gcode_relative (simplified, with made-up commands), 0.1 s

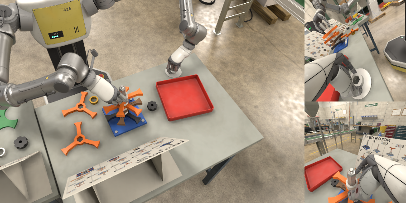R 643 93 189, -15 52 -84, 96 27 -1, 34, tips 13 16 134, 16 86 136, 7 47 80, -11 43 71. L 493 452 20, 0 0 -100, -27 96 0, 24, tips 14 -22 134, 17 -75 135, 7 -49 67, -11 -46 60. Base. Camera 1185 -99 997, -47 30 -83, 46 89 6

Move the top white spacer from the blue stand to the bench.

T1 G91 G1 X-0.5 Y1.9 Z-2.5 A0.0 B0.0 C0.0 S34.7
T2 G91 G1 X0.0 Y0.0 Z0.0 A0.0 B0.0 C0.0 S9.4
